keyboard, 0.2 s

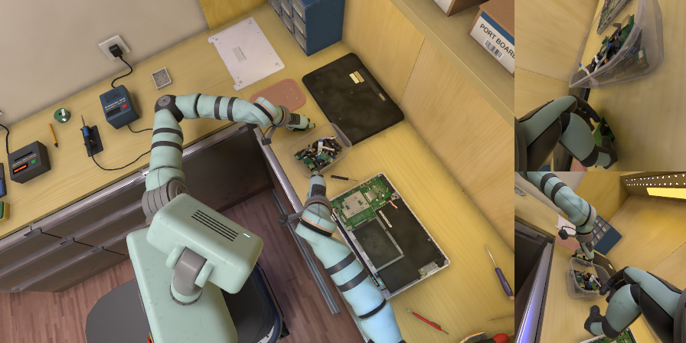R 8 867 300, -5 96 26, 24 -24 94, 12, tips 14 22 90, 14 57 92, 5 36 62. L -23 968 552, 1 95 31, -100 0 4, 17, tips 14 -18 90, 14 -60 91, 6 -37 62. Camera 969, -16 91 38, 99 17 0

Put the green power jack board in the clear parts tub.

L> x7 thumb 1 -5 0 index 1 5 0
